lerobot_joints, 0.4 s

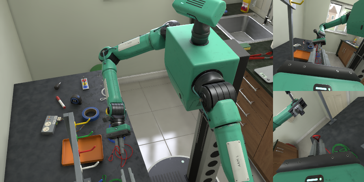R joints 60 25 -98 108 -137 15 -138, 447 147 249, 10 90 -42, 87 -29 -40, 8. L joints 0 57 -11 98 147 -78 85, 454 316 334, 0 -100 0, -100 0 1, 19. Torso joints 822. Base. Camera 560 942 1309, -18 -74 -65, -97 24 -1
{"right_j1.pos": 60.5, "right_j2.pos": 25.3, "right_j3.pos": -98.5, "right_j4.pos": 107.8, "right_j5.pos": -137.2, "right_j6.pos": 14.8, "right_j7.pos": -138.0, "right_grip.pos": 7, "left_j1.pos": -0.4, "left_j2.pos": 57.3, "left_j3.pos": -11.0, "left_j4.pos": 97.5, "left_j5.pos": 147.0, "left_j6.pos": -77.8, "left_j7.pos": 84.8, "left_grip.pos": 18, "t1.pos": 821.9, "forward.pos": 0.0, "left.pos": 0.0, "turn_left.pos": 0.0}

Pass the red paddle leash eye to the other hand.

{"right_j1.pos": 57.7, "right_j2.pos": 22.1, "right_j3.pos": -95.7, "right_j4.pos": 102.6, "right_j5.pos": -148.0, "right_j6.pos": -2.8, "right_j7.pos": -148.0, "right_grip.pos": 0, "left_j1.pos": 1.3, "left_j2.pos": 54.3, "left_j3.pos": -13.8, "left_j4.pos": 102.2, "left_j5.pos": 143.3, "left_j6.pos": -72.2, "left_j7.pos": 87.7, "left_grip.pos": 18, "t1.pos": 822.1, "forward.pos": -0.1, "left.pos": 0.0, "turn_left.pos": 0.0}
